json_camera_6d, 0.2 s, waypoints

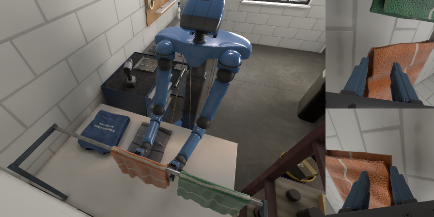R -172 312 855, -25 21 -94, -18 95 26, 37. L 15 361 811, -43 12 -90, 20 -96 -22, 40. Base. Camera 1902, -2 -68 -74
{"right": {"position": [-0.172, 0.312, 0.855], "rotation": [-0.950, -0.237, 0.204, -0.182, 0.949, 0.257], "gripper": 0.037}, "left": {"position": [0.015, 0.361, 0.811], "rotation": [0.883, 0.269, -0.386, 0.196, -0.956, -0.217], "gripper": 0.040}, "base": [0.000, 0.000, 0.000]}

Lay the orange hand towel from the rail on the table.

{"right": {"position": [-0.175, 0.315, 0.850], "rotation": [-0.950, -0.238, 0.204, -0.182, 0.948, 0.260], "gripper": 0.037}, "left": {"position": [0.013, 0.362, 0.803], "rotation": [0.882, 0.269, -0.386, 0.195, -0.956, -0.220], "gripper": 0.037}, "base": [0.000, 0.000, 0.000]}
